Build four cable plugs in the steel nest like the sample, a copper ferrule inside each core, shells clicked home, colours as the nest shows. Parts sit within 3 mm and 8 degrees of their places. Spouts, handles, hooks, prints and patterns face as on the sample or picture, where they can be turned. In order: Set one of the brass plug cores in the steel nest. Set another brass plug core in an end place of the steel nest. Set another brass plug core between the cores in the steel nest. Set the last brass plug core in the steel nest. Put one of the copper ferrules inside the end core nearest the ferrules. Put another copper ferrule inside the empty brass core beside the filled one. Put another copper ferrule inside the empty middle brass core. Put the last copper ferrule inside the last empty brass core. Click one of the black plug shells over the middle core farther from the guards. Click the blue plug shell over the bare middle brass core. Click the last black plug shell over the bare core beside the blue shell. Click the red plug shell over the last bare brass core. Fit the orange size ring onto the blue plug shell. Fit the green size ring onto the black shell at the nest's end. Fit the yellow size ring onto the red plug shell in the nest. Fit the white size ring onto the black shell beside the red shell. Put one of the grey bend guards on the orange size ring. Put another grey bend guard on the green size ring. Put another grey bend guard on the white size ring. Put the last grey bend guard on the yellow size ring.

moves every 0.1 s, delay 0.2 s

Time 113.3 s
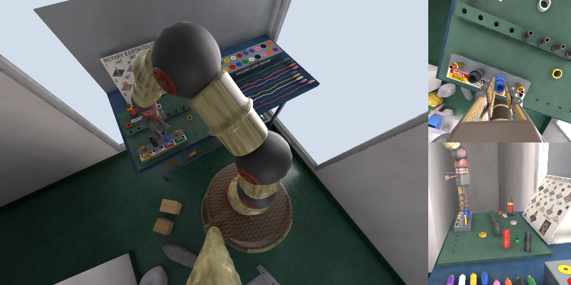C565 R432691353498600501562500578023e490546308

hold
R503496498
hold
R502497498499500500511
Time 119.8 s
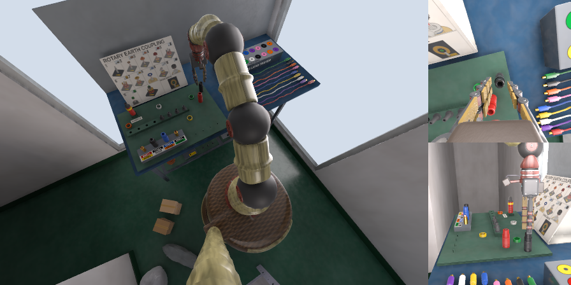C565 R479693448500600500595500530040e507575358

R500502498
R500500498
hold
hold
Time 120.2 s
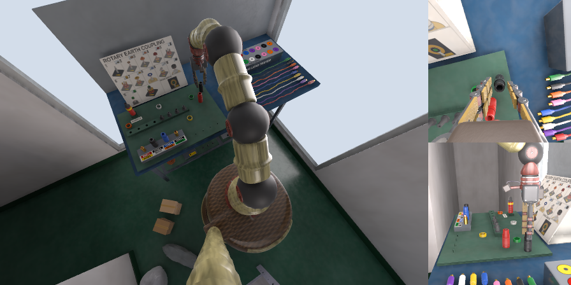C565 R479697448500600500595500530040e507577359

R501499499500500500474
hold
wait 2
R500498498
hold
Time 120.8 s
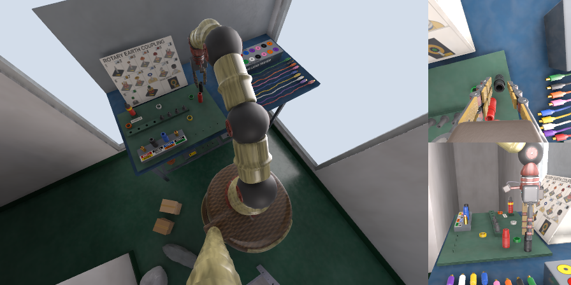C565 R479698448500600500595500530039e507577359

hold
hold
hold
hold
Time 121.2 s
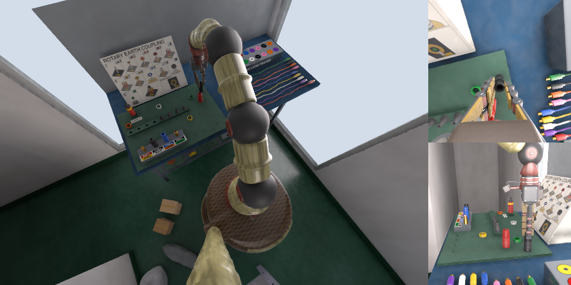C565 R479698448500600500595500530023e507577359

hold
hold
R500494499
R500489499
